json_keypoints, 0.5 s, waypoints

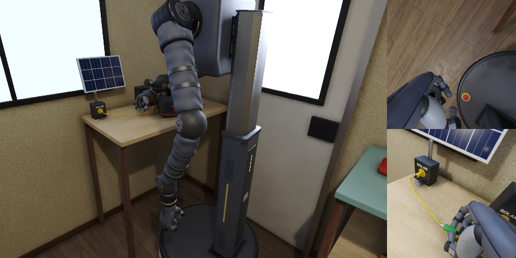R 537 -46 832, -1 34 -94, 100 2 0, 0, tips 18 37 105, 18 58 107, 7 44 65, -10 41 58, -21 41 52. L 14 246 533, -33 -58 -74, -27 -70 66, 10, tips 17 -29 106, 17 -65 108, 6 -43 74, -10 -40 66, -21 -39 60. Base. Camera -479 874 1319, 52 -75 -40, -81 -58 3
{"right": {"points": [538.5, -86.8, 944.5, 527.5, -46.1, 831.7, 547.5, -45.7, 831.6], "thumb": [17.8, 37.1, 105.2], "index": [18.5, 57.6, 107.2], "middle": [6.6, 43.6, 64.7], "ring": [-9.6, 41.1, 57.5], "little": [-21.4, 40.7, 52.2]}, "left": {"points": [53.7, 315.7, 622.4, 10.1, 235.4, 543.2, 18.3, 256.6, 523.0], "thumb": [17.4, -28.8, 106.0], "index": [17.5, -65.1, 108.1], "middle": [6.2, -43.1, 74.4], "ring": [-9.8, -40.0, 66.0], "little": [-21.0, -38.9, 59.8]}, "base": [0.0, 0.0, 0.000]}

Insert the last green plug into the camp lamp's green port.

{"right": {"points": [538.4, -88.7, 949.4, 528.3, -47.8, 836.6, 548.3, -47.9, 836.5], "thumb": [21.8, 61.7, 86.8], "index": [24.7, 32.4, 88.3], "middle": [6.6, 44.4, 63.8], "ring": [-10.6, 42.0, 55.8], "little": [-21.3, 41.1, 51.1]}, "left": {"points": [53.9, 315.9, 622.3, 10.2, 235.6, 543.1, 18.4, 256.8, 522.9], "thumb": [17.3, -28.7, 106.0], "index": [17.4, -65.0, 108.1], "middle": [6.2, -43.3, 74.6], "ring": [-9.9, -40.0, 65.8], "little": [-20.8, -38.8, 59.9]}}
